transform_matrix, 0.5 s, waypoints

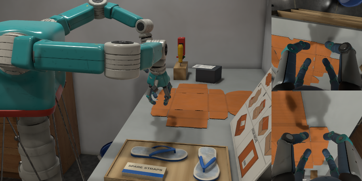R 512 -75 77, 10 28 -95, -44 87 21, 47, tips 0 -33 123, 28 0 123, 0 28 123, -28 0 123. L 536 262 117, 10 -17 -98, -52 83 -20, 48, tips 0 33 124, 28 0 124, 0 -28 124, -28 0 124. Base. Camera 310 -1129 447, 10 95 -30, 99 -11 -4
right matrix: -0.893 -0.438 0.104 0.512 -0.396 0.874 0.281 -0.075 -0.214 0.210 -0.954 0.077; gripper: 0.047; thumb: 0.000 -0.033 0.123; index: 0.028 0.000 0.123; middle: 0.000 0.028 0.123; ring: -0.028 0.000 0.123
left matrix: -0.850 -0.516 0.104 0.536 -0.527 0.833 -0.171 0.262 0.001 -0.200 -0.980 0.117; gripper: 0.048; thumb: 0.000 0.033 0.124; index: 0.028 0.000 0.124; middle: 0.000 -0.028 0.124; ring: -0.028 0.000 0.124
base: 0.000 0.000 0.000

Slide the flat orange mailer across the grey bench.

right matrix: -0.895 -0.435 0.104 0.512 -0.393 0.876 0.281 -0.076 -0.213 0.210 -0.954 0.078; gripper: 0.032; thumb: 0.000 -0.027 0.124; index: 0.026 0.000 0.123; middle: 0.000 0.026 0.123; ring: -0.026 0.000 0.123
left matrix: -0.909 0.392 0.140 0.598 0.356 0.907 -0.227 0.279 -0.216 -0.156 -0.964 0.099; gripper: 0.031; thumb: 0.000 0.026 0.123; index: 0.026 0.000 0.124; middle: 0.000 -0.026 0.124; ring: -0.026 0.000 0.124
